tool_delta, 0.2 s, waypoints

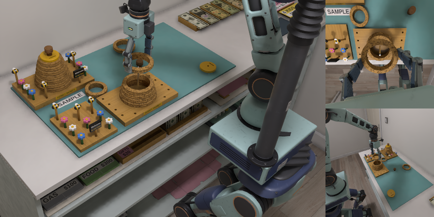R -42 833 1169, 0 100 0, 54 0 84, 106. Base. Camera 1021, 3 67 74, 100 -5 0

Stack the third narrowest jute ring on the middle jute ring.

R500501532500500500490 B500500500
